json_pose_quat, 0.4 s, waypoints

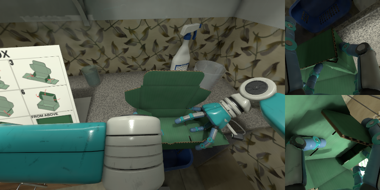R 345 -166 27, -10 70 -71, -4 71 70, 83, tips 0 -24 119, 67 0 121, 0 73 123, -69 0 122. L 295 0 56, 43 -5 -90, -25 95 -17, 46, tips 0 24 124, 80 0 120, 0 -36 122, -79 0 121. Base. Head 0 45. Camera 156 1 383, 71 0 -71, 0 -100 0
{"right": {"position": [0.345, -0.166, 0.027], "rotation": [0.040, 0.039, -0.924, -0.379], "gripper": 0.083, "thumb": [0.000, -0.024, 0.119], "index": [0.067, 0.000, 0.121], "middle": [0.000, 0.073, 0.123], "ring": [-0.069, 0.000, 0.122]}, "left": {"position": [0.295, 0.000, 0.056], "rotation": [0.216, -0.143, 0.964, -0.058], "gripper": 0.046, "thumb": [0.000, 0.024, 0.124], "index": [0.080, 0.000, 0.120], "middle": [0.000, -0.036, 0.122], "ring": [-0.079, 0.000, 0.121]}, "base": [0.000, 0.000, 0.000], "head": [0.001, 0.784]}

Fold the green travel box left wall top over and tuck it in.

{"right": {"position": [0.344, -0.168, 0.019], "rotation": [0.045, 0.032, -0.922, -0.383], "gripper": 0.105, "thumb": [0.000, -0.046, 0.124], "index": [0.055, 0.000, 0.123], "ring": [-0.061, 0.000, 0.124]}, "left": {"position": [0.296, -0.001, 0.048], "rotation": [0.210, -0.151, 0.966, -0.024], "gripper": 0.000, "thumb": [0.000, 0.001, 0.111], "index": [0.087, 0.000, 0.115], "middle": [0.000, -0.005, 0.110], "ring": [-0.087, 0.000, 0.116]}, "head": [-0.003, 0.784]}
